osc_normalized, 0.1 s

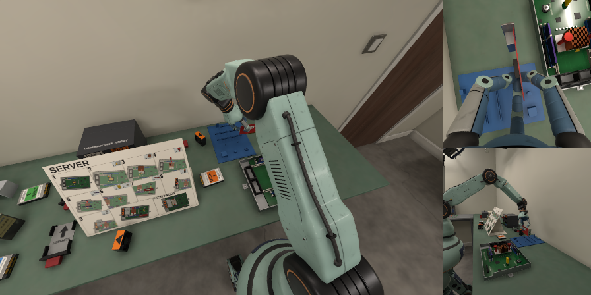R 543 -69 130, -15 -55 -82, -79 56 -23, 0, tips 0 -8 144, 9 7 146, -3 2 145. Base. Camera 42 190 695, 59 -17 -79, -27 -96 0

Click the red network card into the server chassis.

[0.080, 0.059, -0.060, -0.015, -0.026, 0.004, 0.67, 0.000, 0.000, 0.000, 0.000, 0.000, 0.000, 0.000, 0.000, 0.000, 0.000, 0.000, 0.000]
